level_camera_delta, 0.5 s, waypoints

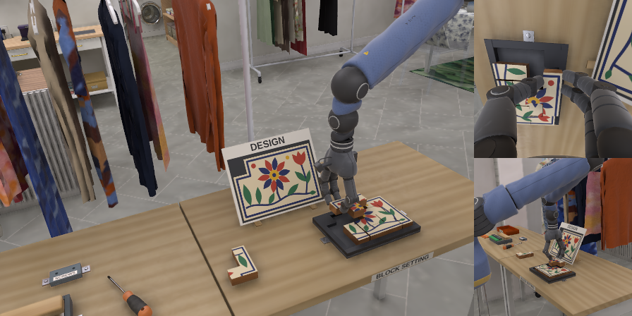R 244 691 962, 0 100 0, -37 0 93, 30, tips 0 -28 176, 15 25 178, -15 25 178. Base. Camera 764, -4 48 88, 100 8 0

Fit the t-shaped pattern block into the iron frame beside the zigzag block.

R503512499500500499485t500510497i500492498m500492498 B500500500
